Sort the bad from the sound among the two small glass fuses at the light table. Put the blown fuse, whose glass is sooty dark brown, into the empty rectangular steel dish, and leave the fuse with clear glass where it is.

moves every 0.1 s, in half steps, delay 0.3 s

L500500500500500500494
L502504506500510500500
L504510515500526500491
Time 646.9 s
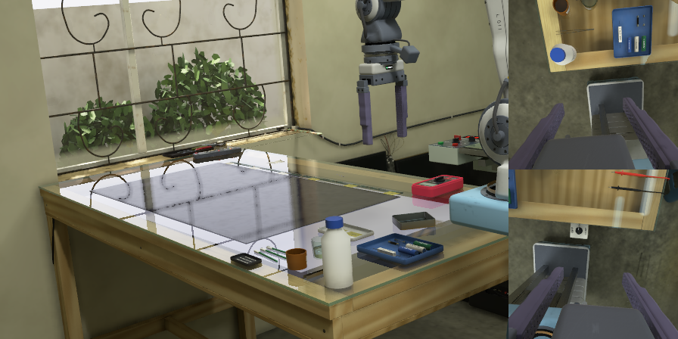C511 R662547654500600500582500557080e677461586 L557554594500600500582500557080e597461540

L508526535500540500500
L512542557500548500494
L515556575500550500500
L518564584500550500493
L521566586500552500500
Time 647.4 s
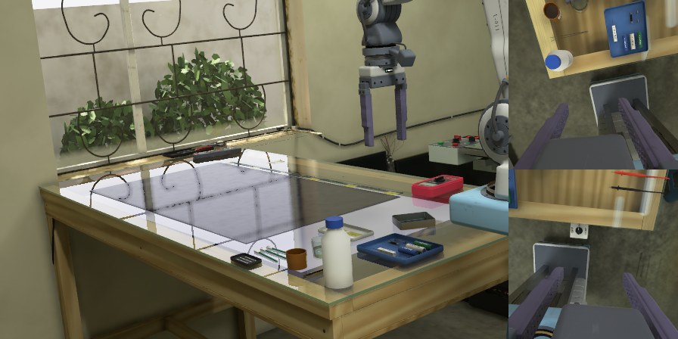C511 R662547654500600500582500557080e677461586 L558556598500600500589500545062e596462542

L521568586502552499494
L521570586502552499500
L518572584502552499494
L519574582500552500500
L519576582502552499500
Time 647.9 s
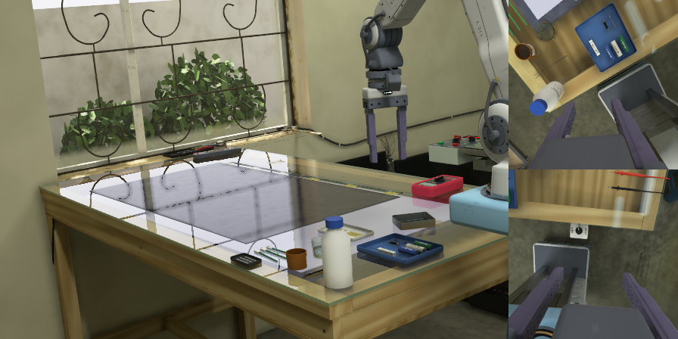C511 R662547654500600500582500557080e677461586 L561568612500600499599500515048e589465557

L519578580502550499500
L516580577502550499500
L515582575502552501500
L516586570501552502500
L515590566500552500500
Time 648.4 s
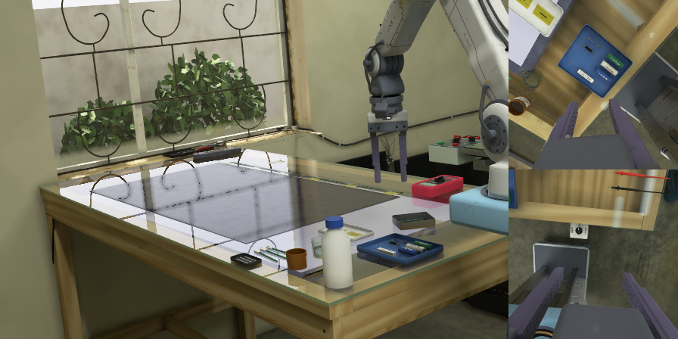C511 R662547654500600500582500557080e677461586 L565584630500600499597500476042e585474575

L513594559500552500500
L510594549502552499500
L509590537502550499500
L505576524502550499500
L504556513502550499500
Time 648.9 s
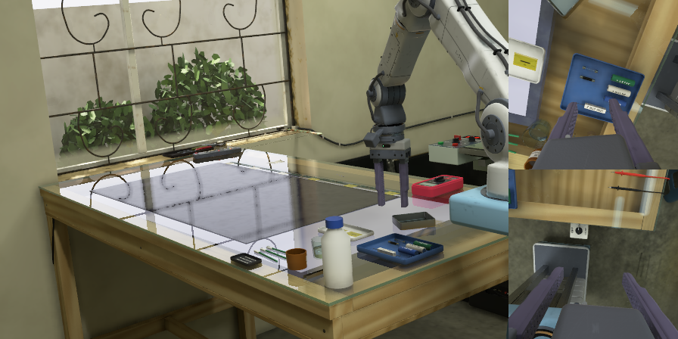C511 R662547654500600500582500557080e677461586 L568602644500600499582500443042e584487591

L502534506502542499500
hold
hold
L500502500
hold
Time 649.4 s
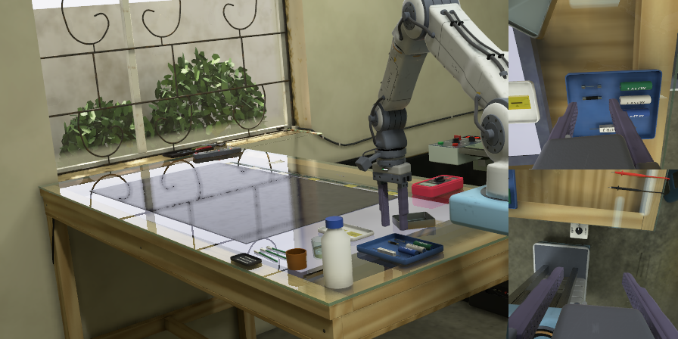C511 R662547654500600500582500557080e677461586 L569614648500600500560500420042e582497599

hold
L500502500
L498514499499500502500
L495530497
L493540498
L494542500
L496536499
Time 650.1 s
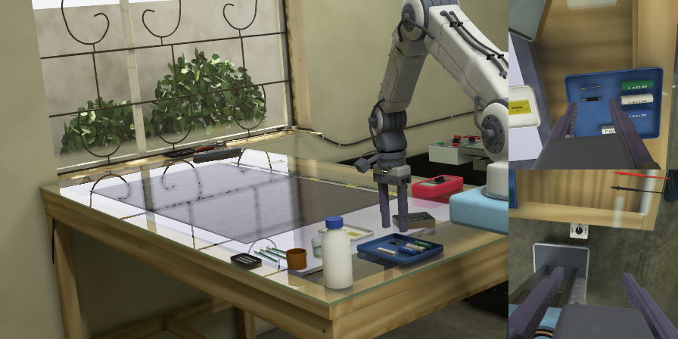C511 R662547654500600500582500557080e677461586 L569615648500600500557500418042e582498600

L498526501
hold
hold
L500502500
L500500500500500500486
